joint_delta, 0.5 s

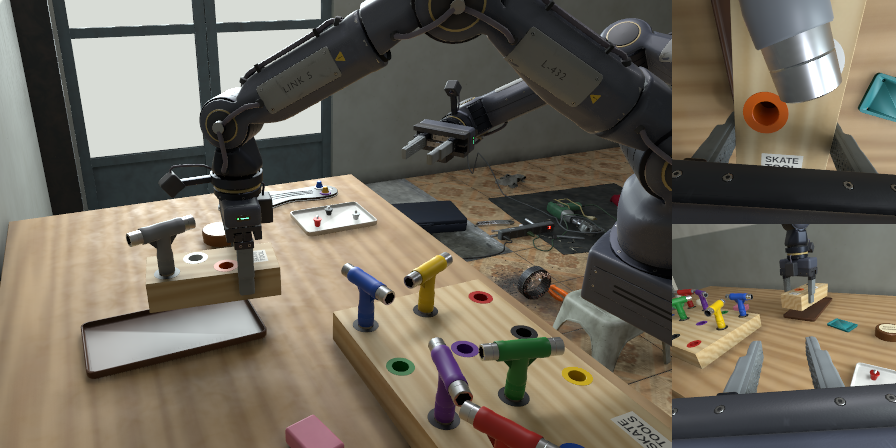R joints -9 85 25 52 44 66 62, 503 241 916, -37 92 -10, 93 38 0, 42. L joints 52 42 1 64 -15 59 28, 392 645 838, 0 0 -100, 96 -29 0, 80. Torso joints 496. Camera -335 936 1264, 78 -48 -41, -52 -85 1

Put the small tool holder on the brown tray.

R501500500500500501499500 L532614487297531569519490
